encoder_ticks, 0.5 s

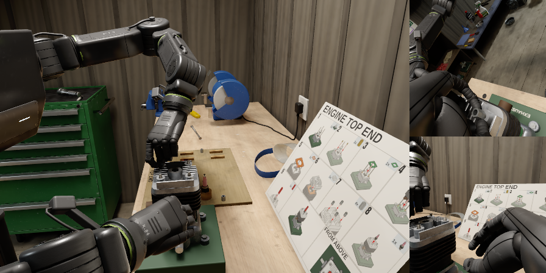R joints 35 55 -47 106 119 -35 -15, 482 -99 175, -18 76 -63, 79 49 36, 11, tips 13 27 105, 18 51 105, 3 51 105, -10 52 102, -23 53 92. L joints 102 41 -110 108 125 -51 -55, 428 62 186, 1 1 -100, 27 96 1, 7, tips 15 -24 90, 17 -50 93, 6 -38 53, -9 -35 47, -18 -35 43. Torso joints 813. Base. Camera 625 -479 462, -18 92 -35, 98 18 -4
2449,2671,1514,3256,3397,1646,1875,11,13,27,105,18,51,105,3,51,105,-10,52,102,-23,53,92,3212,2520,792,3281,3469,1470,1419,7,15,-24,90,17,-50,93,6,-38,53,-9,-35,47,-18,-35,43,813,0,0,2048

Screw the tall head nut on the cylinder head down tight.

2450,2670,1513,3255,3395,1646,1877,11,13,27,105,18,51,106,3,51,105,-10,51,102,-23,54,92,3394,2522,596,3514,2793,1656,2619,7,15,-25,90,16,-54,92,6,-36,59,-9,-34,52,-18,-33,47,812,0,0,2048
